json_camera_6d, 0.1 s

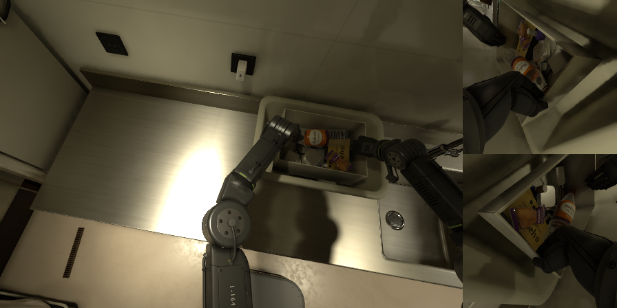R 470 -13 795, 50 -2 87, -85 -22 48, 1, tips 11 32 103, 14 44 104, 3 46 104, -11 44 101, -23 43 92. L 183 -68 802, -25 -18 95, -95 -15 -28, 0, tips 14 -34 104, 18 -45 106, 3 -45 104, -10 -44 102, -24 -42 92. Base. Camera 1666, 5 -38 -92
{"right": {"position": [0.470, -0.013, 0.795], "rotation": [-0.180, 0.975, 0.132, -0.847, -0.222, 0.483], "gripper": 0.001, "thumb": [0.011, 0.032, 0.103], "index": [0.014, 0.044, 0.104], "middle": [0.003, 0.046, 0.104], "ring": [-0.011, 0.044, 0.101], "little": [-0.023, 0.043, 0.092]}, "left": {"position": [0.183, -0.068, 0.802], "rotation": [-0.193, 0.973, 0.130, -0.949, -0.152, -0.275], "gripper": 0.000, "thumb": [0.014, -0.034, 0.104], "index": [0.018, -0.045, 0.106], "middle": [0.003, -0.045, 0.104], "ring": [-0.010, -0.044, 0.102], "little": [-0.024, -0.042, 0.092]}, "base": [0.000, 0.000, 0.000]}

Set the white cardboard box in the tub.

{"right": {"position": [0.468, 0.002, 0.828], "rotation": [-0.182, 0.974, 0.133, -0.840, -0.224, 0.494], "gripper": 0.000, "thumb": [0.012, 0.054, 0.093], "index": [0.016, 0.031, 0.098], "middle": [0.004, 0.038, 0.100], "ring": [-0.010, 0.042, 0.100], "little": [-0.023, 0.043, 0.092]}, "left": {"position": [0.181, -0.053, 0.835], "rotation": [-0.191, 0.973, 0.132, -0.948, -0.148, -0.280], "gripper": 0.000, "thumb": [0.017, -0.060, 0.090], "index": [0.016, -0.027, 0.097], "middle": [0.004, -0.041, 0.102], "ring": [-0.010, -0.041, 0.100], "little": [-0.024, -0.042, 0.092]}, "base": [0.000, 0.000, 0.000]}
